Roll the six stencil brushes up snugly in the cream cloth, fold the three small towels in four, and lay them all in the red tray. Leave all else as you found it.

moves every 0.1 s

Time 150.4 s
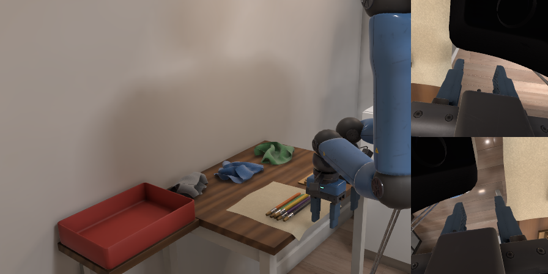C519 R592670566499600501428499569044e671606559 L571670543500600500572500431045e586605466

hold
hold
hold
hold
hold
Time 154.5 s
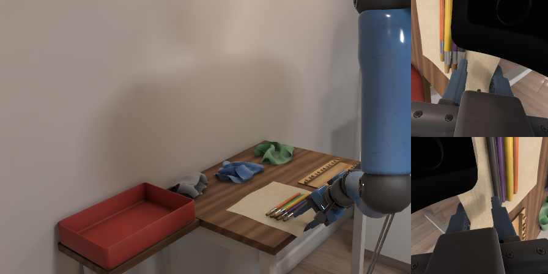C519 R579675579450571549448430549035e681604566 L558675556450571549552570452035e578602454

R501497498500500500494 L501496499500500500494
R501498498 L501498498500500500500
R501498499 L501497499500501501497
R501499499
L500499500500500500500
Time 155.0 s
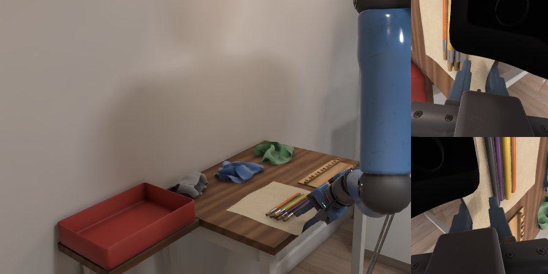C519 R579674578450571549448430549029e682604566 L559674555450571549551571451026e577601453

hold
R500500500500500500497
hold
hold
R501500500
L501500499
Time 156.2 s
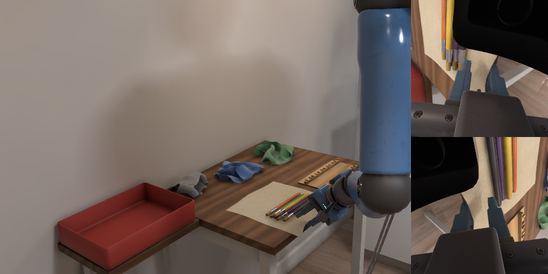C519 R580674577450571549449429549023e682603567 L559674555450570550552571452025e577601453

R502501499501499500500 L502501499
R502501499501499500494 L502501498500500500494
R501502498 L502502498
R501502498500500500496 L501502499500500500495
R501501499 L501501499
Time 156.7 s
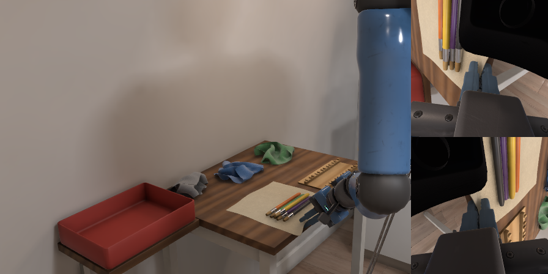C519 R581675577449570550448429548007e682603567 L560675554450570550552571452007e576601453

R501501499500500500497 L501501499500500500497
hold
L500501499499500500497
hold
R500501500499500500497
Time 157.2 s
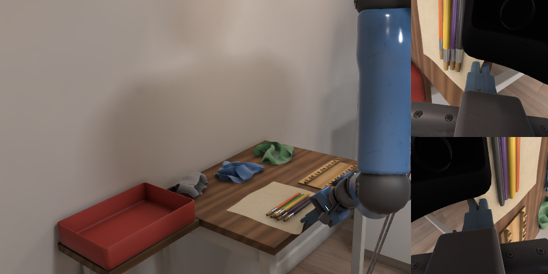C519 R581675576449570550449429548002e682603568 L560675554449570550551571452002e576601453

L500501500500500500504
hold
R501501500500500499504
hold
hold
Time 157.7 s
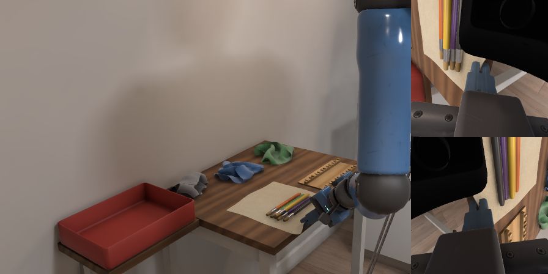C519 R581675576449570550449429548002e682603568 L560675554449570550551571452002e576601453

hold
L500501499
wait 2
R499496501497500497500 L499496500496500496500
R498491502494500494500 L499491501493500493500
R498488503493500493500 L498489502493500493500
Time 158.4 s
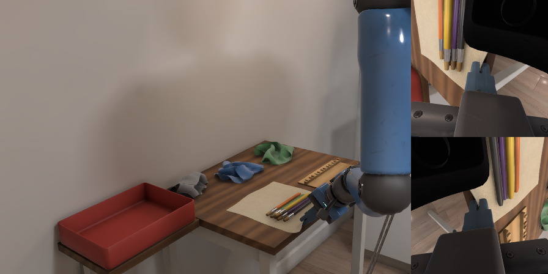C519 R581673577452574546446433551002e683603566 L560673554453575546555566449002e578601452

R497488503493501492500 L497489502493500493500
R496489504492501491500 L496489503492500492500
R495490505491500490500 L495489504491499491500
R494490506491500490500 L495490505490499491500
R495491506492500491500 L495491506491500491500
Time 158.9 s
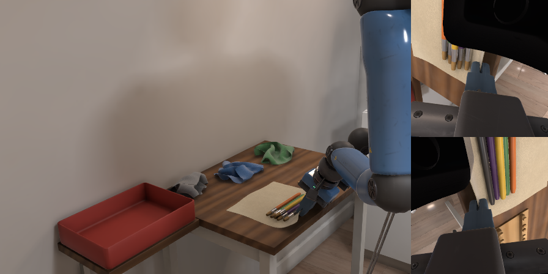C519 R579668579464587535437450559002e678605561 L558668555464586535563550441002e584603458

R496494503495500495500 L496494503494500494500
R499498501498501498500
hold
R501499500500500500500 L501500500
R500500500
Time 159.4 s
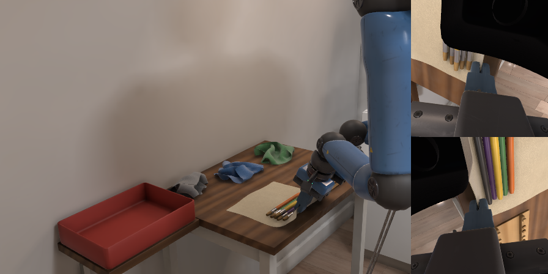C519 R577666580471591529434458563002e674605560 L557666557470591529566541438002e585604461

hold
hold
hold
hold
hold
hold
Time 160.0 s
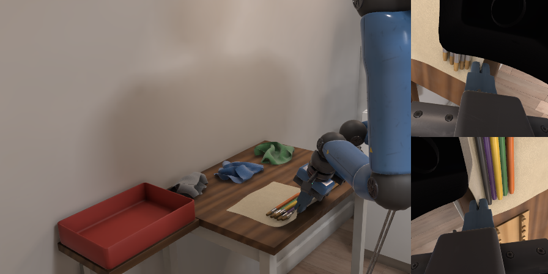C519 R577666580470591529434458563002e674605560 L557666557470591529566542438002e585604461

R498496502497500497500 L498497502497501497500
R496494504494500494500 L495494504495501494500
R495493505493500493500 L494492506494500493500
R495493505494500493500 L495493506493500493500
R494494505494500493500 L495494505493500493500
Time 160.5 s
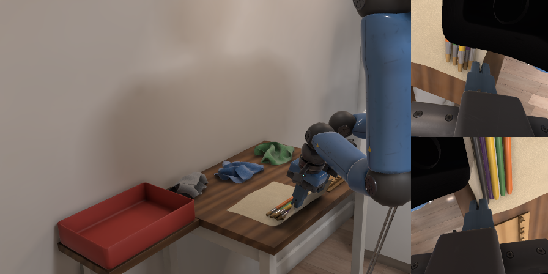C519 R575663582479596521431470566002e667606559 L555663559479596521569529434002e585606469

R495495505493500493500 L495494505493500493500
R495495505493500493500 L494495506493500494500
R495496505493500493500 L494496506493500494500
R494498506494500493500 L494498506493500493500
R493499506494500493500 L493499507494500493500
